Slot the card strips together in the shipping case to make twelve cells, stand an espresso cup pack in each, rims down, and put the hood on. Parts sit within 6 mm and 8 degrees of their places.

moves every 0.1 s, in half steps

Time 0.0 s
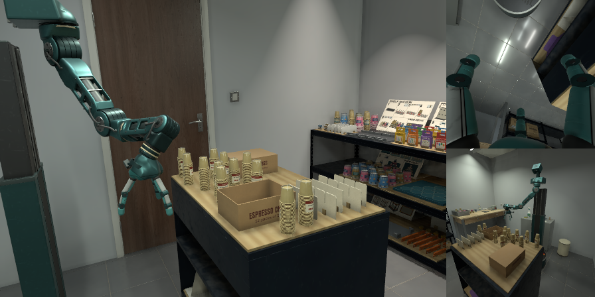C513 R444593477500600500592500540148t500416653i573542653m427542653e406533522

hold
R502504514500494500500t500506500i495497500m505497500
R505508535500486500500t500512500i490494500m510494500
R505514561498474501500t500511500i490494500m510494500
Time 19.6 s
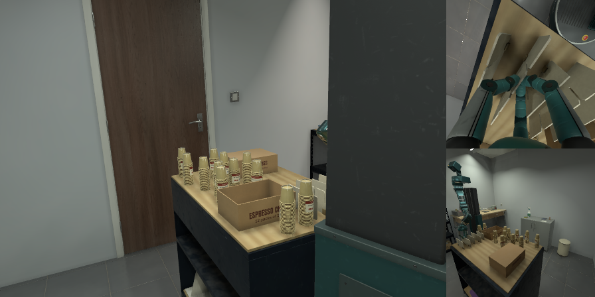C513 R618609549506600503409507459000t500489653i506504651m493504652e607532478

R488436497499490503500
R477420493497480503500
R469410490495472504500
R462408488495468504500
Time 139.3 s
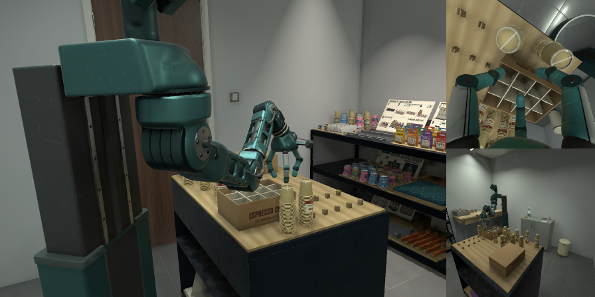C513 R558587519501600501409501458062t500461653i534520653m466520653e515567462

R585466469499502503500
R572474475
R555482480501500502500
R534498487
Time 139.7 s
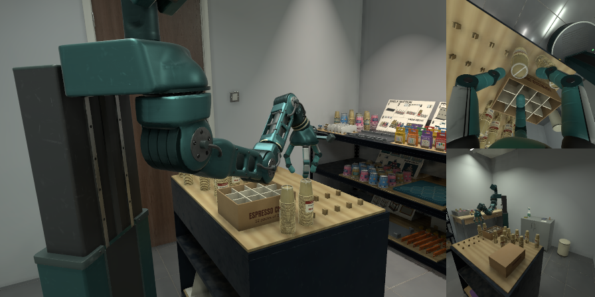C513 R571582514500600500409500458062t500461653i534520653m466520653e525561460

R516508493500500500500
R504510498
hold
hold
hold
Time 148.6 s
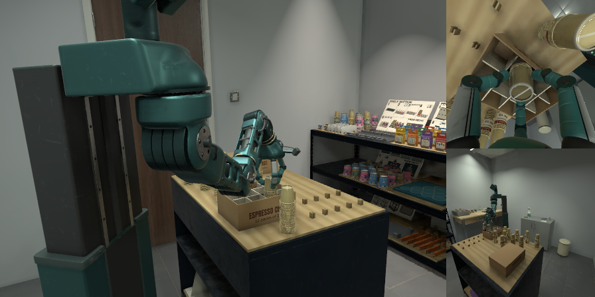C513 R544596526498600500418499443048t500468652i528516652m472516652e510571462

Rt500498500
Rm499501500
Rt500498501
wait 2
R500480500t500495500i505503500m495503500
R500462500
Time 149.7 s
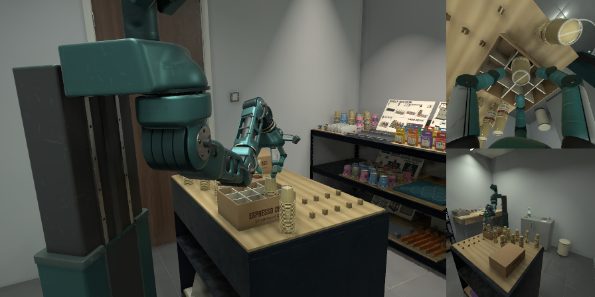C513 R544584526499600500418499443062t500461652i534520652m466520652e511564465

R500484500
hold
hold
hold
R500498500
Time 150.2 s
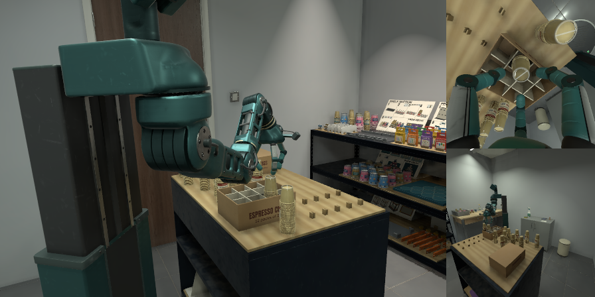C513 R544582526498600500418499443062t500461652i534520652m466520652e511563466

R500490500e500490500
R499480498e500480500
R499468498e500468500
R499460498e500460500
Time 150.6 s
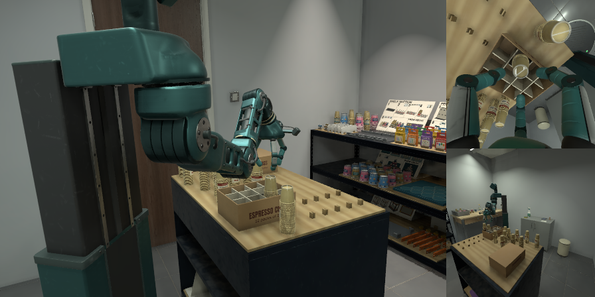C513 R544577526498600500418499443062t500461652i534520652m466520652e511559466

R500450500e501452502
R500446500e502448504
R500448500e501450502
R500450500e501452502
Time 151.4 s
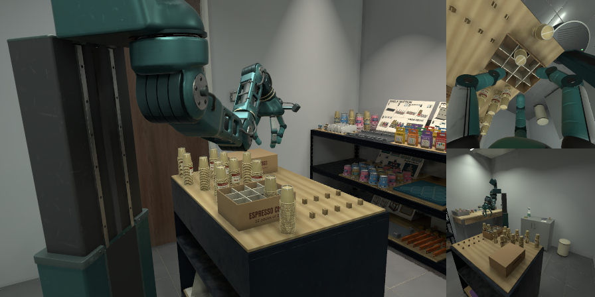C513 R544558526498600500418499443062t500461652i534520652m466520652e511540466

R500454500e500454500
R500454500e500454500
R500454500e500454500
R500456500e500456500
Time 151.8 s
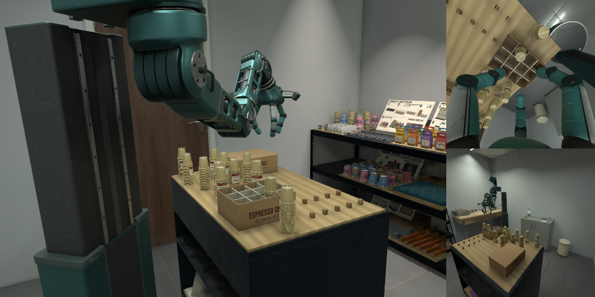C513 R544547526498600500418499443062t500461652i534520652m466520652e511530466

R500456500e500456500
R500458500e500458500
R499460498e502458499
R499458498e502456499
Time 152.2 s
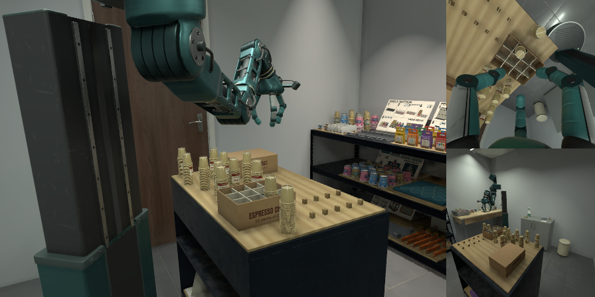C513 R543539526498600500418498443062t500461652i534520652m466520652e511521466

R500454500e500454500
R500452500e501454502
R500458500e500458500
R500468500e501464497
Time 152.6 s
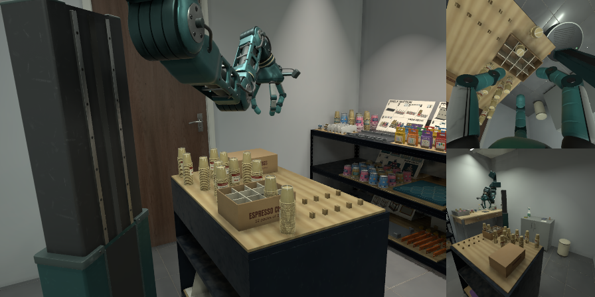C513 R543530526498600500418499443062t500461652i534520652m466520652e511512466

R500478500e500474496
hold
hold
hold
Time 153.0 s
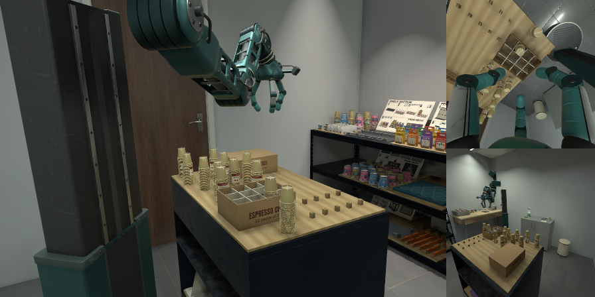C513 R543528526498600500418499443062t500461652i534520652m466520652e511509466

hold
hold
R504516489
R507540477
R512568464
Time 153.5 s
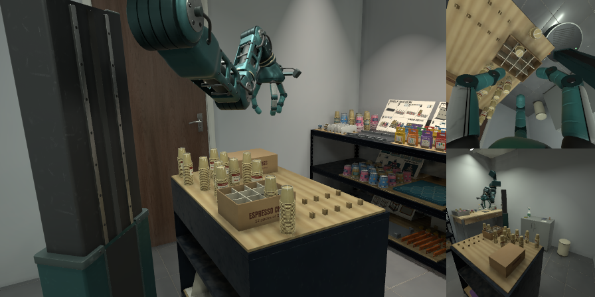C513 R544530525498600500418499443062t500461652i534520652m466520652e511513464

R516584458
R520596452
R519600450
R517600449499500498500
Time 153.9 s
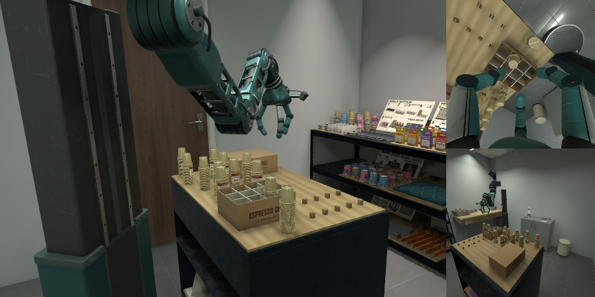C513 R548551515498600500418499443062t500461652i534520652m466520652e511528454

R519600448
R518598451
R518594453
R515582459
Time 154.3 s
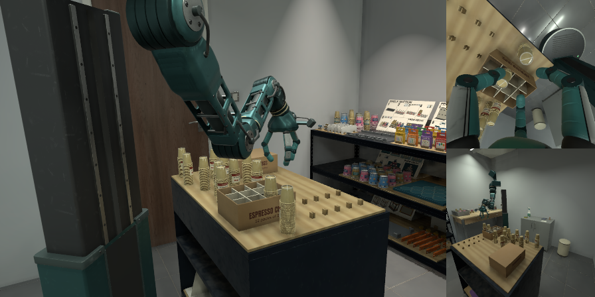C513 R551571504499600499418499443062t500461652i534520652m466520652e509540441

R513568466501500497500
R506552480
R504536489
R501518497
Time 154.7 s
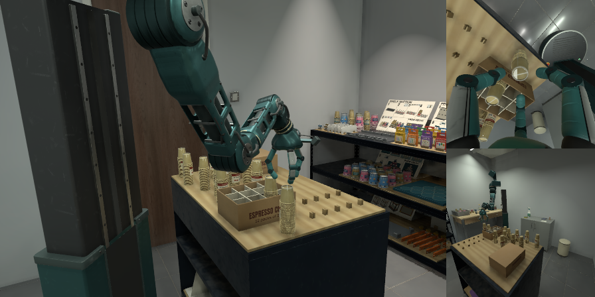C513 R553583499500600500418500443062t500461652i534520652m466520652e508545435

hold
hold
hold
hold
R500518500
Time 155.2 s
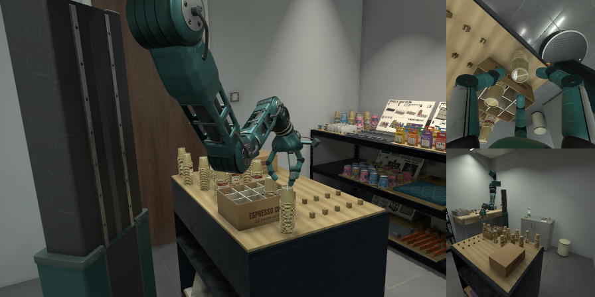C513 R553583499500600500418500443062t500461652i534520652m466520652e507545435

R501536502501500502500t500503500i498499500m502499500
R499550503t500502500i497498500
R501548502t500506498i492495498m508495498
R500544500t500501500i499500500m501500500
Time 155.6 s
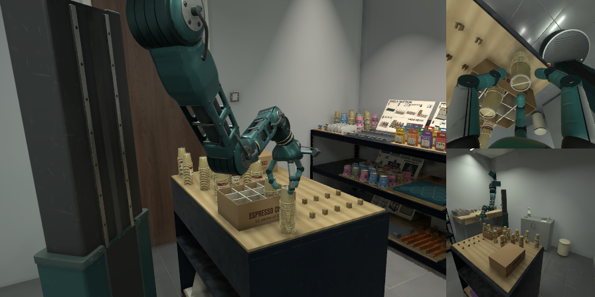C513 R553591500499600500418499443058t500463652i532519652m467519652e507546433

R500532500t500505499i494497499m506497499
R500518500t500499501i501501501m499501501
hold
R500500500
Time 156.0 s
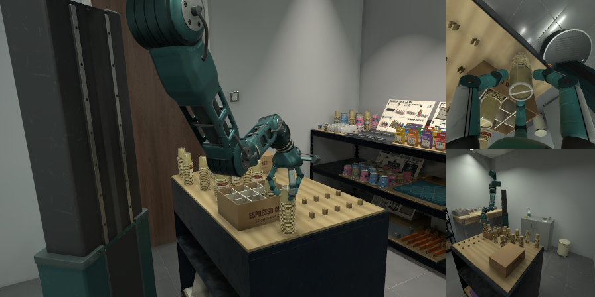C513 R553597500499600500418500443050t500466652i529517652m471517652e507547433

Rt500502500i498499500m502499500
Rt500505500i496498500m504498500
hold
Rt500504500i496498500m504498500
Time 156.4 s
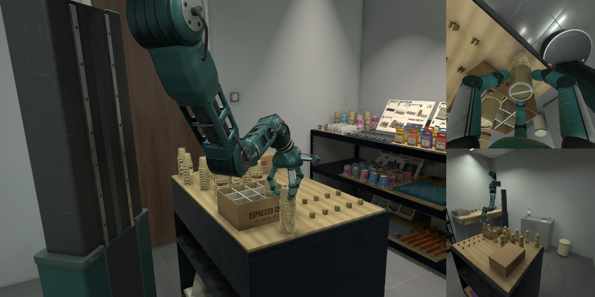C513 R553597500499600500418500443045t500469652i526515652m473515652e506547433

Rt500505500i496498500m504498500
Ri496498500m504498500
Rt500502500i500500501m501500500
Rt500504499i494496498m506497498
Rt500509496i487493494m512493495
Rt500513494i482490491m517490492
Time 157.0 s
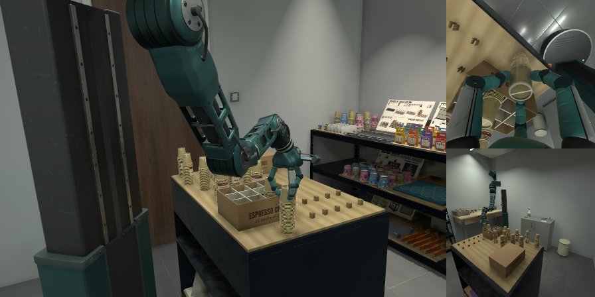C513 R553597500499600500418500443038t500473652i524514652m476514652e506547433

Rt500512495i484491492m516491493
hold
hold
R500480500
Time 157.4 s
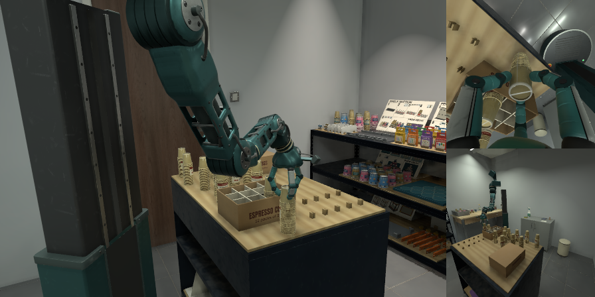C513 R553597500499600500418500443037t500473652i523513652m477513652e506547433

R500456500
R501428502
R500412500
R500398500
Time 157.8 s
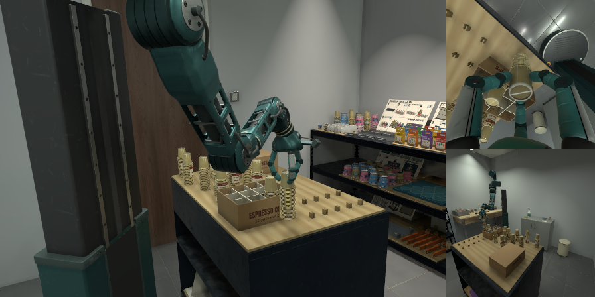C513 R553584500500600501418500443037t500473652i523513652m477513652e508545435

R500396500498500501500
R501396502
R500402500
R500416500
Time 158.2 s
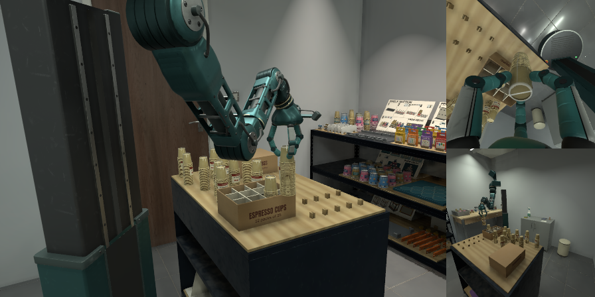C513 R553560500500600500418500443037t500473652i523513652m477513652e511540441

R502432499
R502448499
R500464500
R500482500
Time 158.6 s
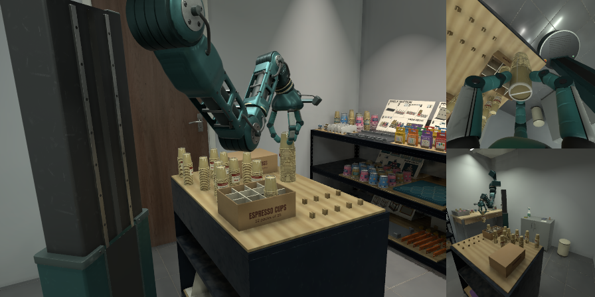C513 R554551500500600500418500443037t500473652i523513652m477513652e514535445

hold
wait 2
B500500498
B499500490
B498500479
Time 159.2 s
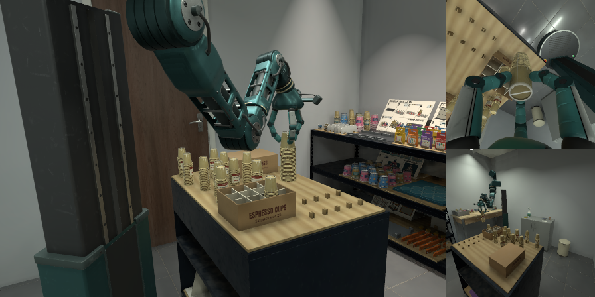C513 R554551499499600500417499444037t500473652i523513652m477513652e514535445

B498500466
R501498497 B497500456
B497500446
B496500437
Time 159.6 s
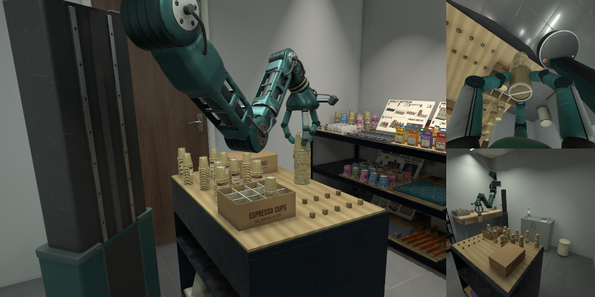C513 R565551488499600500411499454037t500473652i523513652m477513652e519534439

R499500498 B495500430
R499500498500502500500 B494500425
B495500421
B495500418
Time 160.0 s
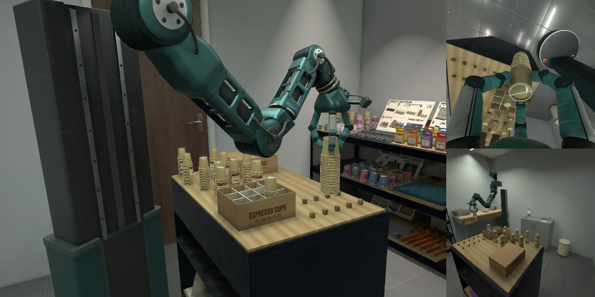C513 R580551465499600500403499475037t500473652i523513652m477513652e524535428

R501500497 B494500416
B494500417
B495500420
R498498501 B495500424
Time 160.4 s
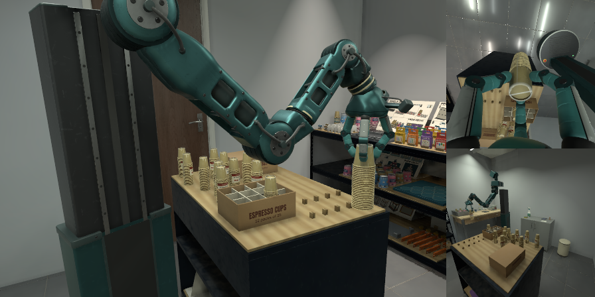C513 R590551437499600500400499498037t500473652i523513652m477513652e527535413

B495500429
B495500437
B496500445
R501500502 B497500455
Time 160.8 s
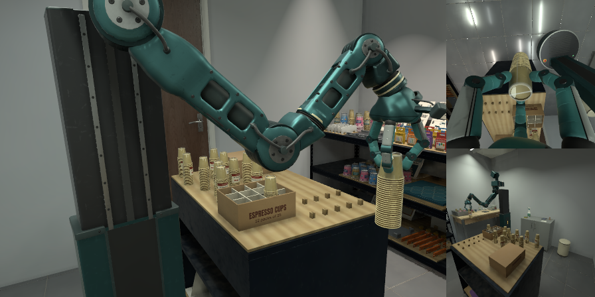C513 R593550413499600500401499517037t500473652i523513652m477513652e527535402

B498500466
R501500502 B498500477
R499500503 B499500489
R500500504500498500500 B496500497
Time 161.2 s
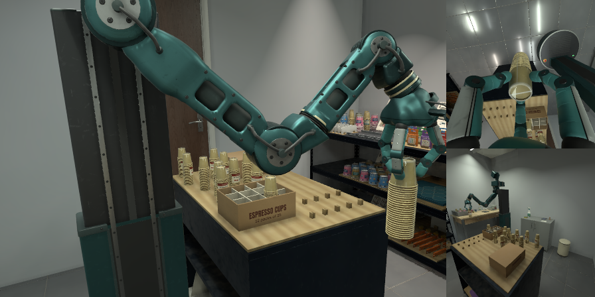C513 R594551404499600500403499524037t500473652i523513652m477513652e527535398

B489500501
R499498503 B478500501
B467500500
B457500499
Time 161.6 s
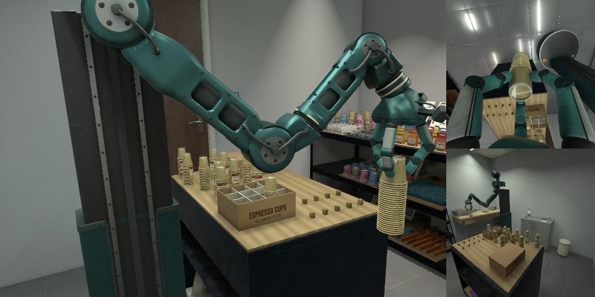C513 R592551409499600501403499523037t500473652i523513652m477513652e523534405

B448500499
B441500499
B436500499
B432500500
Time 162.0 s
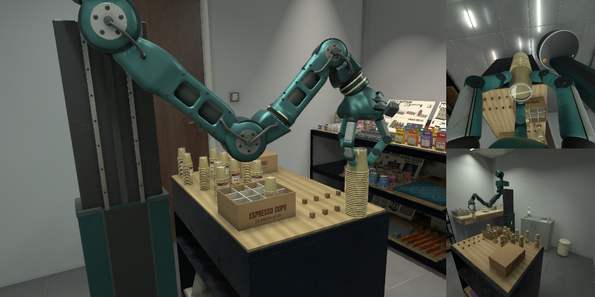C513 R580550433499600500403499523037t500473652i523513652m477513652e513534426

B429500500
B429500500
Ri485492494m516490493 B430500500
B433500500
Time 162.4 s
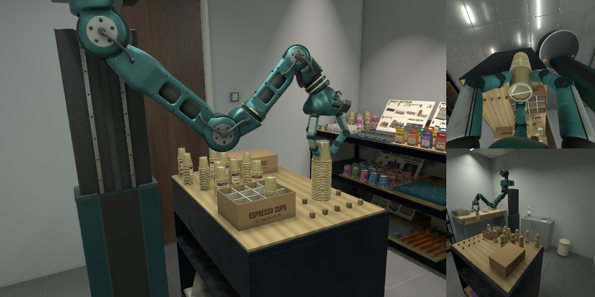C513 R568550456499600500403499523037t500473652i523513652m477513652e500534452

B438500500
B444500500
B452500501
B461500501
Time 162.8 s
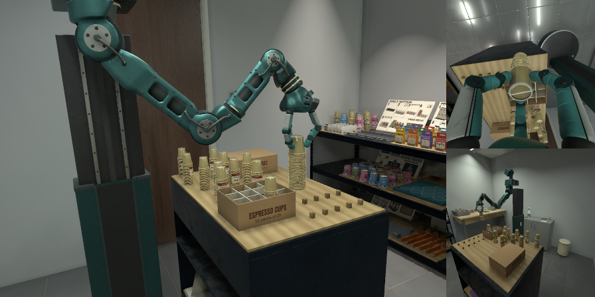C513 R556550481500600500403500523037t500473652i523513652m477513652e489534474

B471500500
B481500500
hold
B499500507
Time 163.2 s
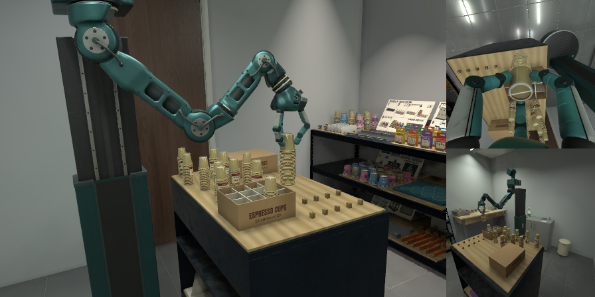C513 R552550489500600500403500523037t500473652i523513652m477513652e485534482

B501500519
B500500534
R500500504 B500500546
R498500510 B500500556
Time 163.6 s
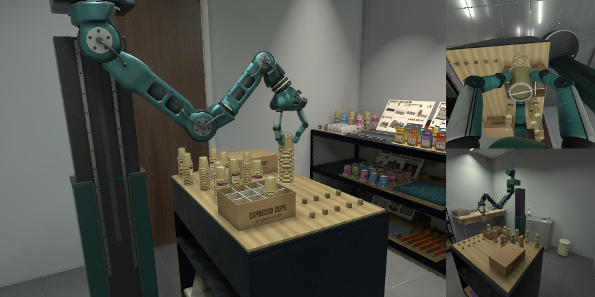C513 R552551499499600501401499515037t500473652i523513652m477513652e486534487

B500500565
B500500572
R499500498 B500500577
B500500580
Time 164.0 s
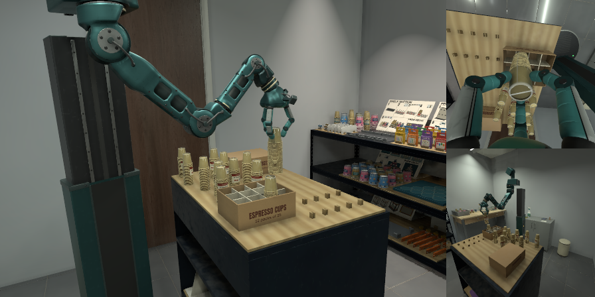C513 R546551526499600500400499495037t500473652i523513652m477513652e484534501

B500500580
B501500579
B501500574
B500500568
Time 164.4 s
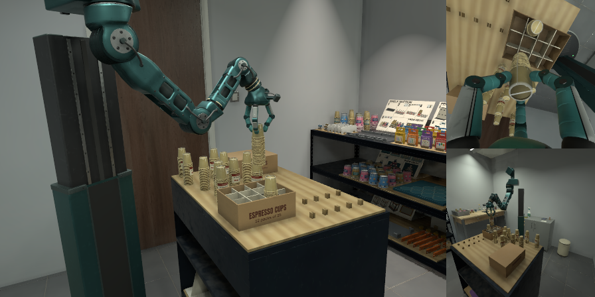C513 R534551555499600500404499473037t500473652i523513652m477513652e479535516

B500500558
R501498497 B500500547
B500500536
B500500523
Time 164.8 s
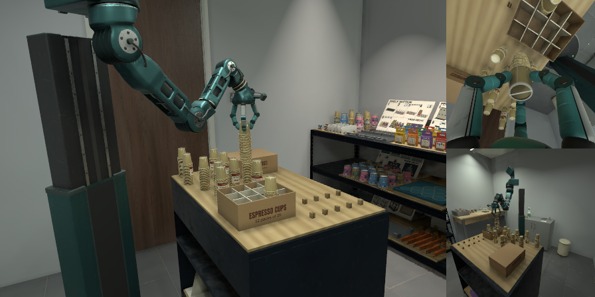C513 R523551571499600500409499459037t500473652i523513652m477513652e474534525

R501500497 B500500510
hold
hold
R501498497
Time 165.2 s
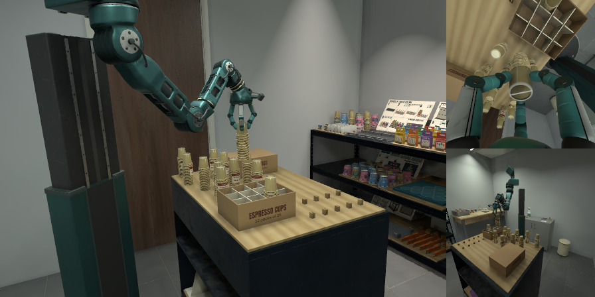C513 R521551572499600500409499458037t500473652i523513652m477513652e473535525

hold
hold
hold
R497510484500504500500
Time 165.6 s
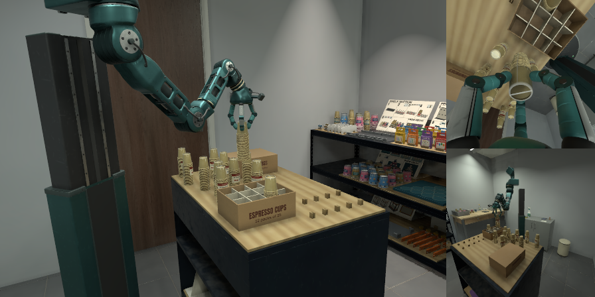C513 R522550572499600500409499458037t500473652i523513652m477513652e474534525

R495522465500508500500
R489536441500512500500
R487542427500514500500
R487548421500516500500
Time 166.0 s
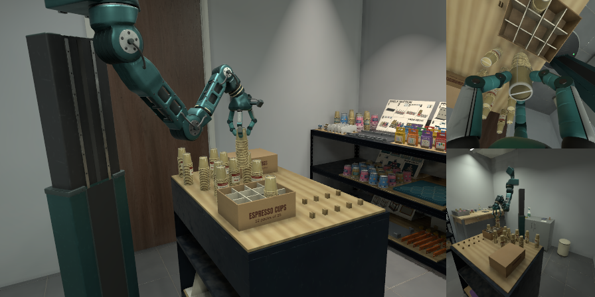C513 R520557562499600500406499465037t500473652i523513652m477513652e470542518

R488548424500516500500
R490546437500514500500
R492540453498510501500
R495532474497506499500
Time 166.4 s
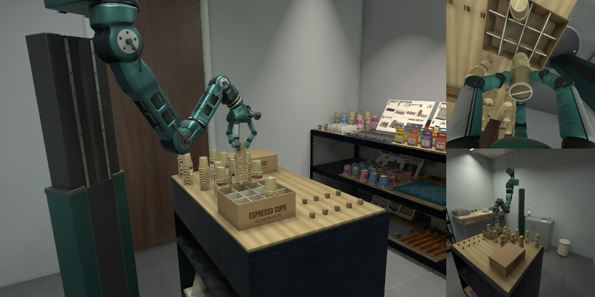C513 R518565549500600501404500473037t500473652i523513652m477513652e464550507

R497526488
R498516496
hold
hold
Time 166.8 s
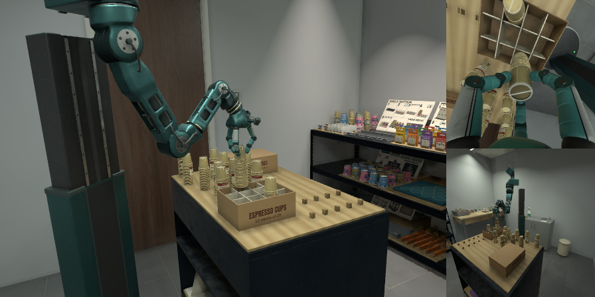C513 R517570547500600500403500475037t500473652i523513652m477513652e462551505

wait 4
R500500500
R501504502
R501506502
R498508501
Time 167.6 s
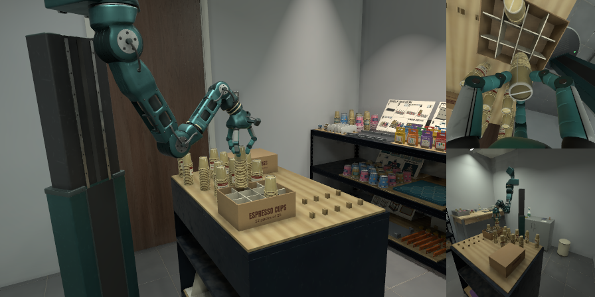C513 R517571547500600500403500475037t500473652i523513652m477513652e462551505

R497506499
R498508501
R499508503
R499508503
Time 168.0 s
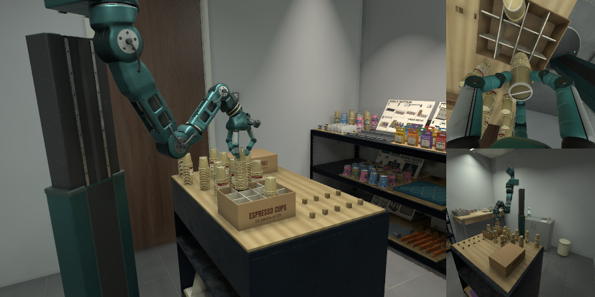C513 R517573547500600500403500475037t500473652i523513652m477513652e461552504

R499508503
R498510501
R499510498
hold
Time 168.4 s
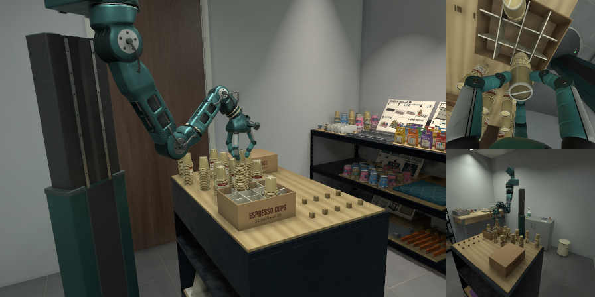C513 R517575547500600500403500475037t500473652i523513652m477513652e460552504

hold
hold
R500520500501500502500
R502544499
